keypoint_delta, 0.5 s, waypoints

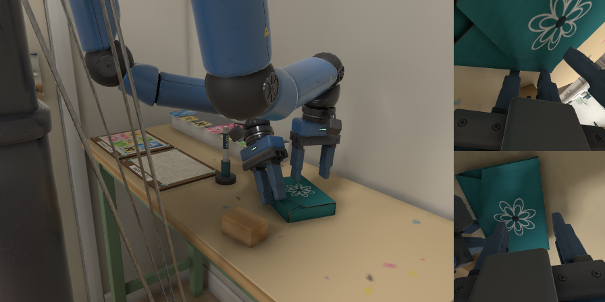R 185 341 794, -5 100 -1, 95 5 31, 60. L 99 374 745, 20 76 -62, 63 -58 -52, 26. Base. Camera 410, 0 34 94, 100 0 0

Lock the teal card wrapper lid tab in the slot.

R521431506480499494518502507 L480435493525478479474524520 B500500500
